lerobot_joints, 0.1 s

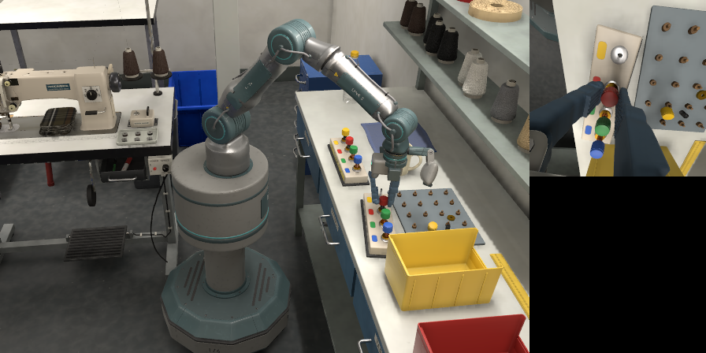R joints 28 32 89 0 60 62, 553 -276 80, 0 1 -100, 100 -1 0, 23. Torso joints 14. Camera 357 -1580 1025, -10 82 -56, 99 12 0
{"j1.pos": 27.9, "j2.pos": 31.5, "j3.pos": 88.8, "j4.pos": 0.2, "j5.pos": 59.8, "j6.pos": 62.3, "grip.pos": 26, "t1.pos": 14.0}

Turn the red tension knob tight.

{"j1.pos": 28.3, "j2.pos": 31.5, "j3.pos": 88.8, "j4.pos": -0.6, "j5.pos": 59.4, "j6.pos": 92.5, "grip.pos": 16, "t1.pos": 14.1}
